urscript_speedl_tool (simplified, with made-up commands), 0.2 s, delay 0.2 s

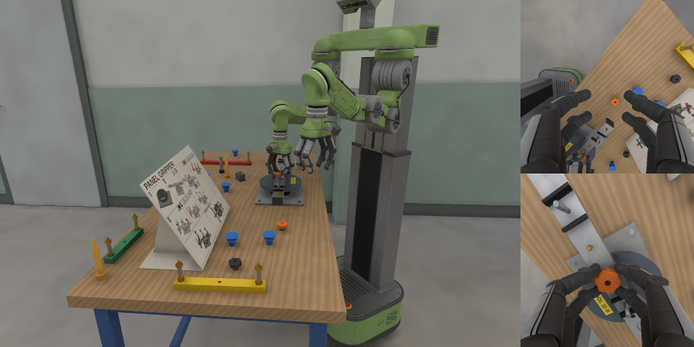R 72 450 1271, 0 100 -1, -83 0 55, 19, tips 19 -17 147, 18 18 147, -18 17 147, -18 -17 146. L 160 312 948, 0 100 0, -85 0 -53, 46, tips 18 31 146, 18 -31 146, -18 -31 146, -18 31 146. Base. Camera 572, -1 33 94, 100 2 0

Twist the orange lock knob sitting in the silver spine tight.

right: speedl(in_tool([-0.003, 0.001, 0.003, -0.02, 0.00, 2.24]), a=5)
right: rq_move(255)
right: set_thumb([-0.003, 0.010, -0.001])
right: set_index([0.000, -0.011, -0.005])
right: set_middle([0.000, -0.013, -0.003])
right: set_ring([0.000, 0.011, -0.004])
left: speedl(in_tool([0.000, 0.000, 0.000, 0.00, 0.00, 0.00]), a=5)
left: rq_move(162)
left: set_thumb([0.000, 0.000, 0.000])
left: set_index([0.000, 0.000, 0.000])
left: set_middle([0.000, 0.000, 0.000])
left: set_ring([0.000, 0.000, 0.000])
set_base([0.000, 0.000, 0.00])
